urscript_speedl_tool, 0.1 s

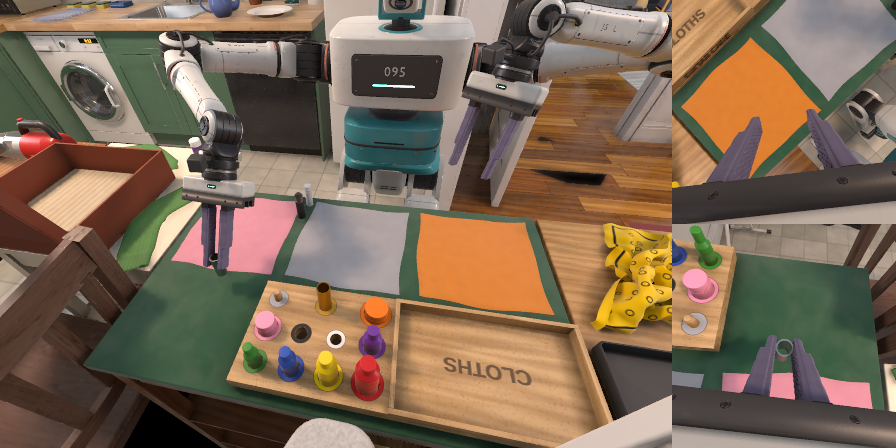R -265 481 392, -15 82 -55, -97 -1 25, 21. L 260 375 537, -25 94 -23, -68 0 73, 62. Base. Camera 553, -3 70 71, 100 5 0

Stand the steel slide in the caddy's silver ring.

speedl(in_tool([0.100, -0.050, -0.116, 0.00, 0.00, 0.00]), a=5) # right
rq_move(230) # right
speedl(in_tool([0.000, 0.000, 0.000, 0.00, 0.00, 0.00]), a=5) # left
rq_move(131) # left
set_base([0.000, 0.000, 0.00])
